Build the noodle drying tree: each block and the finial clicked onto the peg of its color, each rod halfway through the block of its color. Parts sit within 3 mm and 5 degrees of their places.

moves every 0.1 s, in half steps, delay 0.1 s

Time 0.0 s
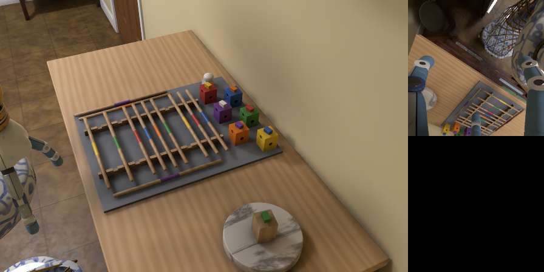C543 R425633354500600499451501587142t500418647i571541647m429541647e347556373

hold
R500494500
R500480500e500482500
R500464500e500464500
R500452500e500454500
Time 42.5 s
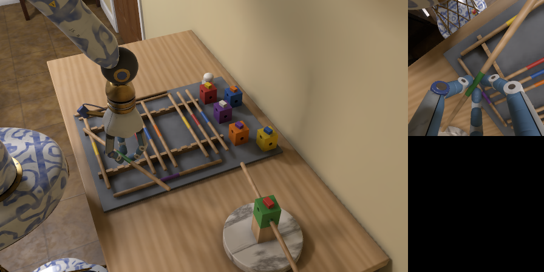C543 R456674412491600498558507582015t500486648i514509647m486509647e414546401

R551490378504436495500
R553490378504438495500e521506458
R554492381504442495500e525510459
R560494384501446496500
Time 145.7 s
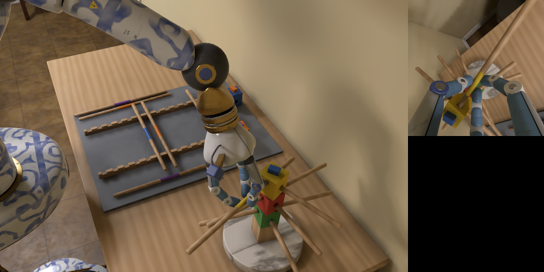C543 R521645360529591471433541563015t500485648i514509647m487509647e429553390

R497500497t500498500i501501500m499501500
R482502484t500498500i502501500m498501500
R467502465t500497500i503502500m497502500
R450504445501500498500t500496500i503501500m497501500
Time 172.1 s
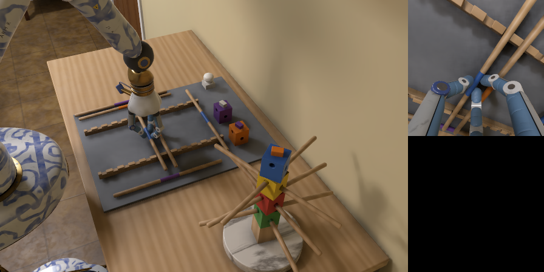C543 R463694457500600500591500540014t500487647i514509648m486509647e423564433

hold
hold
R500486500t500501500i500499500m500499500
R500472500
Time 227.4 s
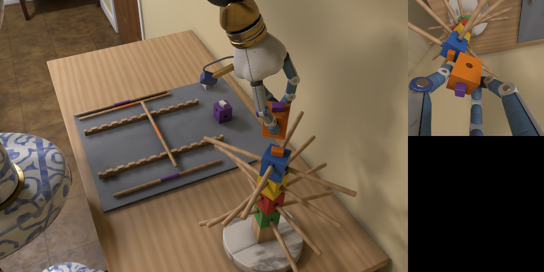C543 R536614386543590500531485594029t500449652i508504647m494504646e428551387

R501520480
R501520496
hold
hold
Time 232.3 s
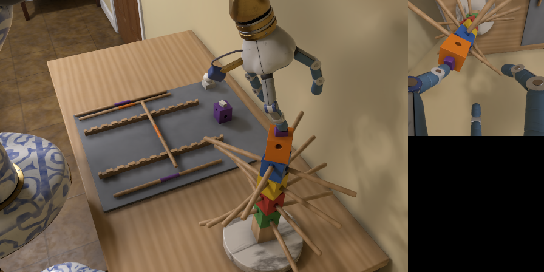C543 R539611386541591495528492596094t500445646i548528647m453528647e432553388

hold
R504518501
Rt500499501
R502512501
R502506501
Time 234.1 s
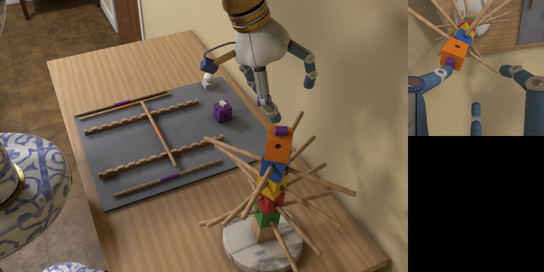C543 R534608388540592497530489595082t500451647i543525646m458525646e428551387

R417552576507518510500t500512500i489494500m510494500
R425564585507522512500t500512500i489494500m510494500
R432574587508524515500t500512500i490494500m510494500
R437578586510526515500t500512500i490494500m510494500
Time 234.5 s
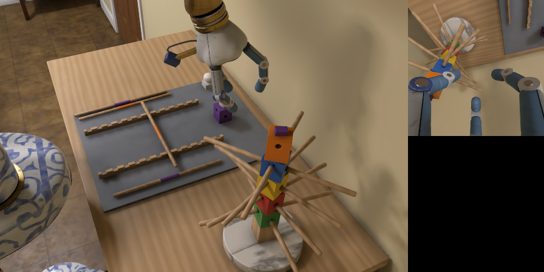C543 R517618402534594497543487590055t500465647i531518647m469518647e416546391

R440582583510526515500t500512500i490494500m510494500e501506534
R442584583508528515500t500502499i497499499m502499499
R440584583508530517500t500505498i493496497m507496497
R441586579508530517500t500503500i497498500m503498500
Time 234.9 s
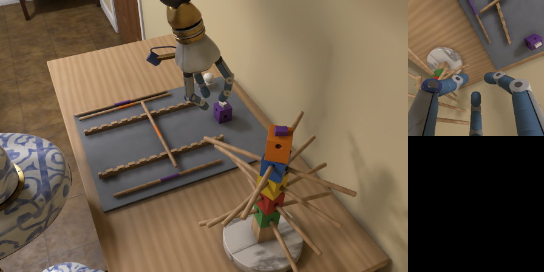C543 R504635420524597498560486579030t500478647i521512647m479512647e416547398

R441588577508530515500t500502500i498499500m502499500
R441590577506528514500t500503499i496498499m504498499
R440592575505528514500t500501501i499499501m501499501
R438592572505526514500t500502500i498499500m502499500
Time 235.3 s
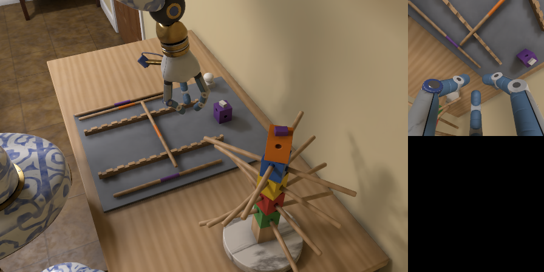C543 R492654437514599499577490563024t500480646i518510646m482510646e420550406

R437594570505524514500t500499501i501501501m499501501
R439592564503522511500t500502499i498499499m502499499
R445586557502518509500t500500501i500500501m500500501
R451576549502514507500
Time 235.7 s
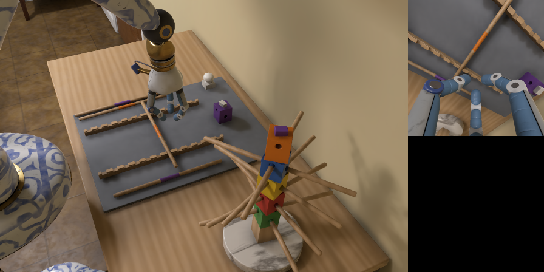C543 R478674451504600499588497548022t500481646i516510646m484510646e424557418

R464558534503510505500t500499501
R476540520501506502500
R490518507501502502500
R498506501
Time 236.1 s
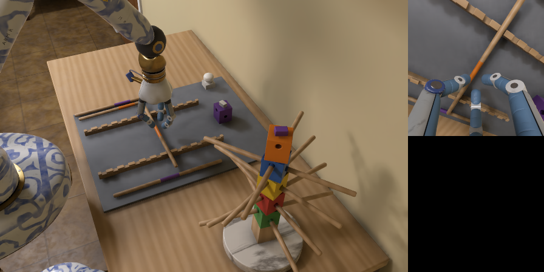C543 R470686459500600499591500541022t500481647i516510647m484509647e426564426

R501500498
hold
R500502500
R499516502
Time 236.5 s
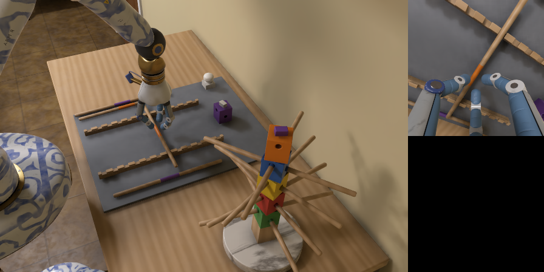C543 R470687459500600500591500541022t500481647i516510647m484509647e427564426

R499530502
R499534502501502498500
R500528500
R498514499500500500500
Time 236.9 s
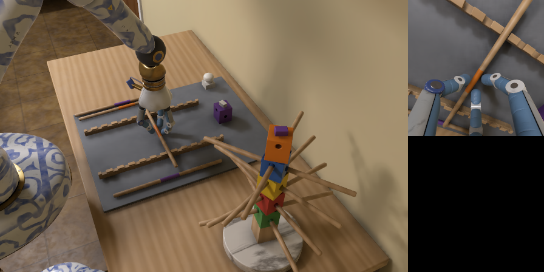C543 R470692460500600500591500540022t500481647i516510647m484509647e429567428

R500504500
hold
hold
Rt500503501i497498500m503498500
hold
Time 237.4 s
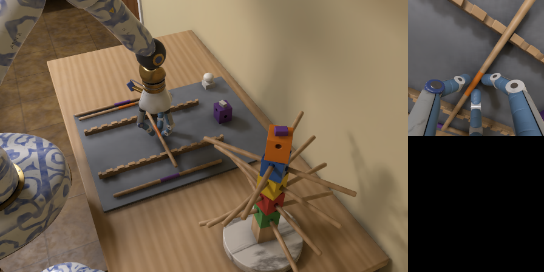C543 R470694460500600500591500540022t500481647i516510647m484509647e430568429

Rt500504500
Rt500506499
Ri498499499m503498499
Rt500507498i497498498m503498498
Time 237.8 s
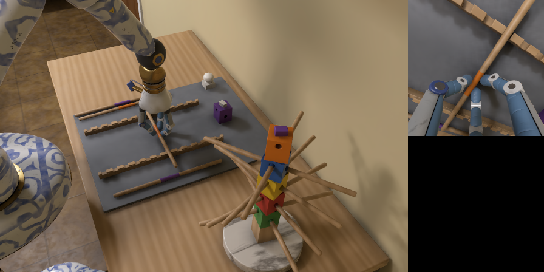C543 R470694460500600500591500540016t500485648i514508647m486508647e430568428

Rt500508497i497497498m504497498
Rt500510496i498496498
Rt500510495i498495498m502495498
Ri499494498m501494498
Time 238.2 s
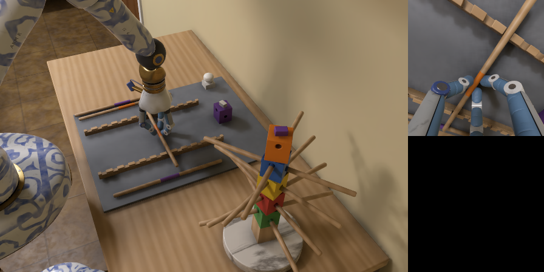C543 R470694460500600500591500540013t500488647i513509647m487509647e430568428

Rt500508496
hold
R500496500t500501499m499499500
R500484500t500501500i499497499m500499500
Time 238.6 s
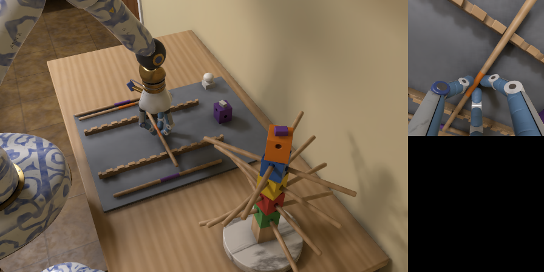C543 R470694460500600500591500540013t500487647i513509646m487509646e430568428

R500470500
R501458498500498500500t500503499
R502450494500494500500m500499500
R508438486498486499500
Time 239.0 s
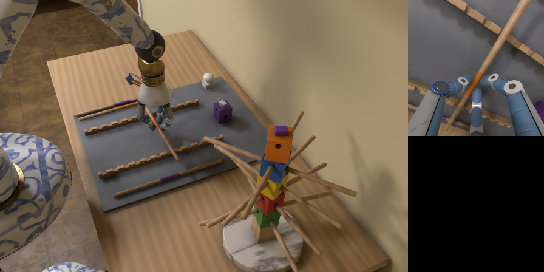C543 R470688460500600500591500541014t500486648i513508646m487509647e427565426

R515424475496478501500
R524410459495468503500
R531400442493460504500
R533398426493452504500
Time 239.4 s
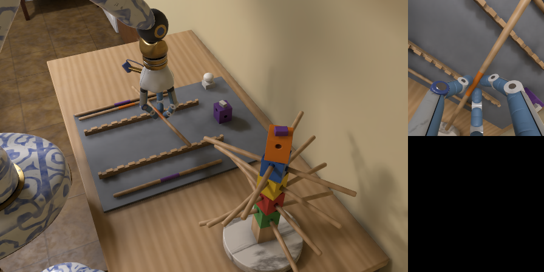C543 R473674455500600498584501554014t500486648i513508646m487509647e424557418

R533402418492446506500
R531410409492446506500
R529414404490446506500
R526418397492448506500
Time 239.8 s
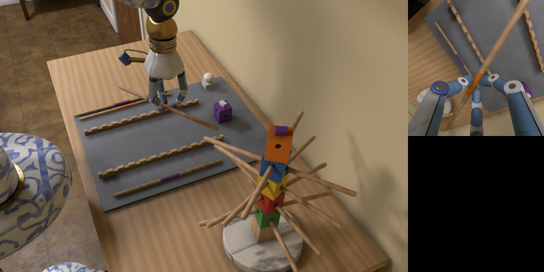C543 R480651435498600492555507583014t500486648i513508646m487509647e420550406

R522424392492454508500
R518432389494464507500
R515434386495474505500
R509440384497486503500
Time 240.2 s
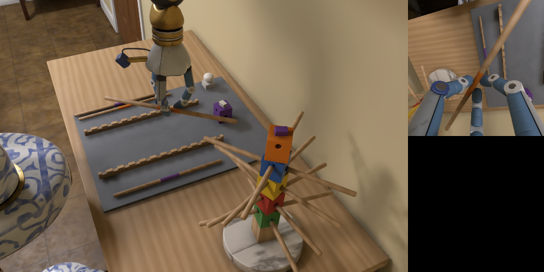C543 R484636413497599487527513595014t500486648i513508646m487510647e415546396

R507448386
R505460400
R505472422
R511484451
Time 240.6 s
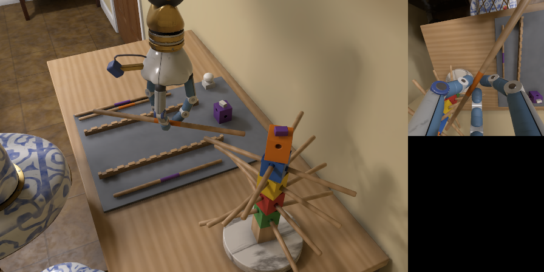C543 R485625390496599487524514596014t500486648i513508646m487510647e409543389

R517494476498500499500
R515500492
hold
hold
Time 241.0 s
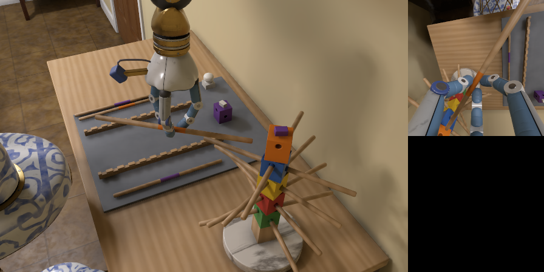C543 R488624385497599486523514596014t500486648i513508646m487510647e411544388

hold
R513496497499504498500
R524494494499506496500
R526496495499506496500
R521498498
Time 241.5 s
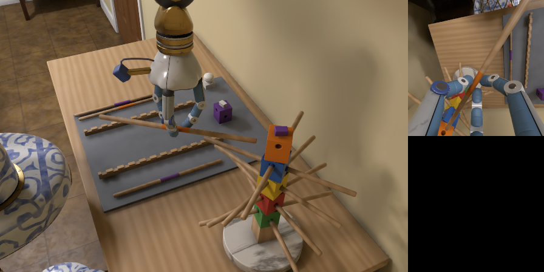C543 R490624385498599485526515596014t500486648i513508646m487510647e412544388

R515502498
R513504497
R511502497
R509500498
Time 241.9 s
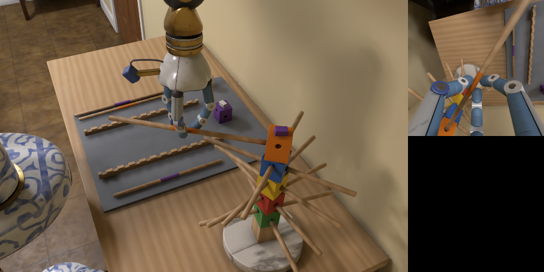C543 R494624384499599485527515595014t500486648i513508646m487510647e415545388

hold
R502500499
hold
hold
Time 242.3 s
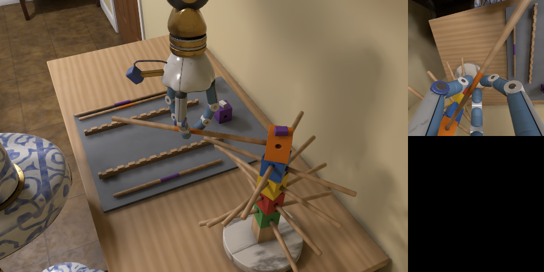C543 R495624384499599485527515595014t500486648i513508646m487510647e417546388

R506500500
R513498497
R522498496
R531496494501500502500
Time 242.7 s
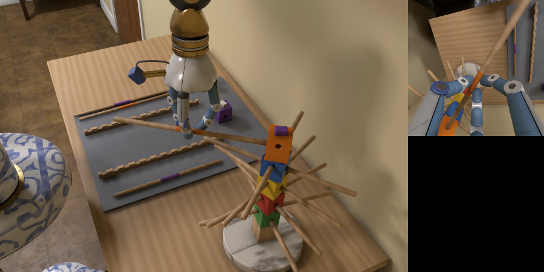C543 R496624384499599485527515595014t500486648i513508646m487510647e418546388

R540498490
R549500489
R553500488
R555500488
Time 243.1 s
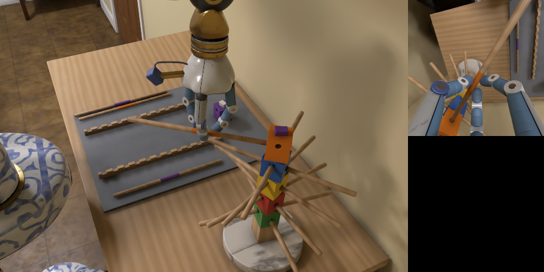C543 R505624382497599486527514595014t500486648i513508646m487510647e426550389

R549500489
R541500488
R522500494
R509500498499500498500
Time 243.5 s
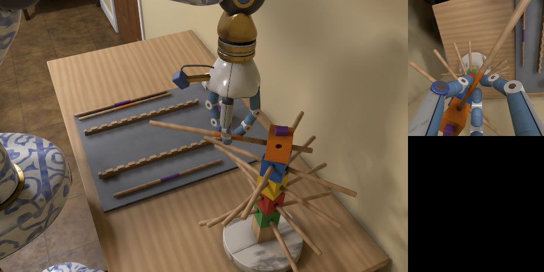C543 R515624379497599486527514595014t500486648i513508646m487510647e435556388

hold
hold
Rt500502499m500499500
Rt500501500i500499500
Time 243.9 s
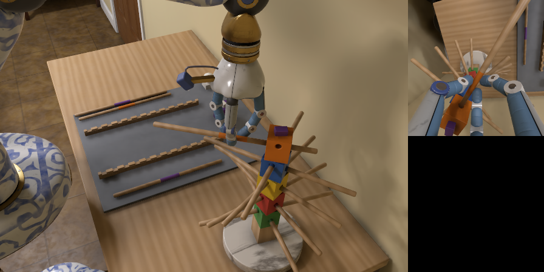C543 R516624379498599485527515595014t500486648i513508646m487510647e436556389

Rt500499500i501500500m499500500
R498500501t500499500i501501500m499501500
R478502506502498501500t500498500i502501500m498501500
R453502512501498502500t500497500i503502500m497502500
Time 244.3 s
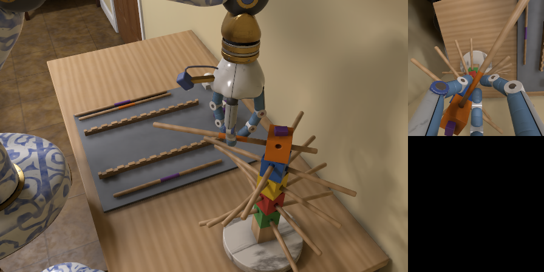C543 R516624379498599485527515595016t500484648i514508646m487510647e436556389

R427502515501496502500t500496500i504502500m497502500
R416504518499496502500t500496499i502501500m498500500
R427504515499496502500t500498499m499499500
R449502511t500500499m500498500
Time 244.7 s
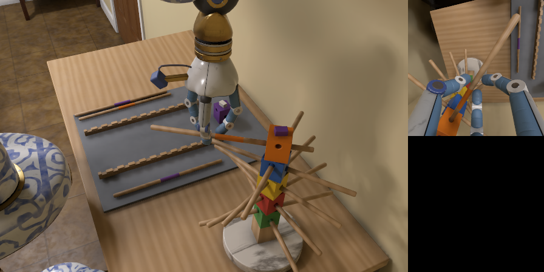C543 R503625382498599486525514596023t500481648i517510646m484512647e424549389

R476502504t500501499
hold
hold
hold
